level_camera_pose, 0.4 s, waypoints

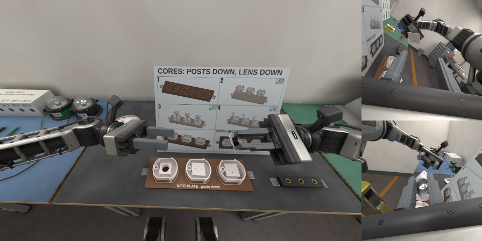R 141 229 161, -100 -5 -7, -5 -28 96, 20. L -34 236 171, 98 -8 -15, -18 -44 -88, 52. Base. Head 0 46. Camera 1216, 0 72 70, 100 0 0
R535557290400495493495472596020 L491559293598492485482456412052 B500500500 E500500

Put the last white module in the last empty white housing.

R509552290405472484499452588000 L491555293594471483471456415052
